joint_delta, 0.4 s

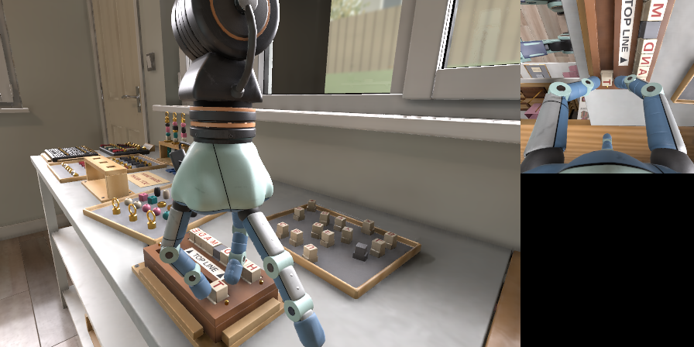R joints 14 18 127 2 26 17, 334 -97 820, -3 -2 -100, 84 -54 -1, 87, tips 0 -21 146, 18 10 147, -97 56 127. Torso joints 212. Base. Camera 183 -297 1003, 69 68 -25, 71 -71 2

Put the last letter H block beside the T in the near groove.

R456516398492575697500t500500500i500500500m500500499 B500500500
